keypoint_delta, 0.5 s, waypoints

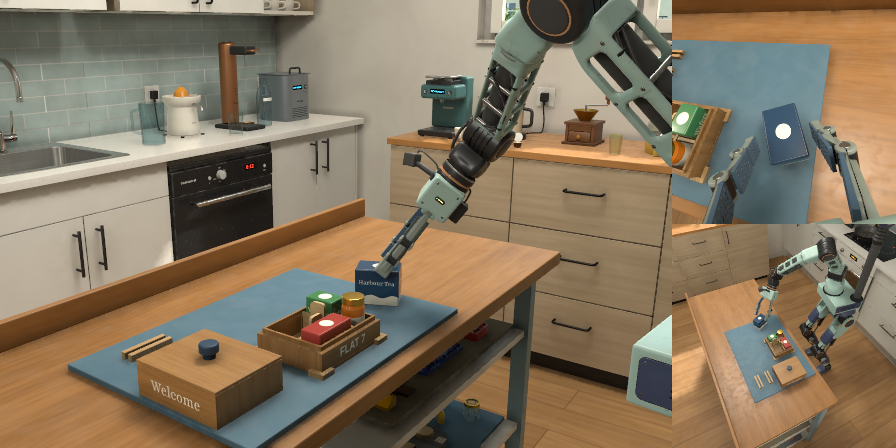R 95 402 1197, -58 81 11, 19 0 98, 74. Base. Camera 497, 0 27 96, 100 1 0

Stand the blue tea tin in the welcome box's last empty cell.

R500500499505501527495499477 B500500500
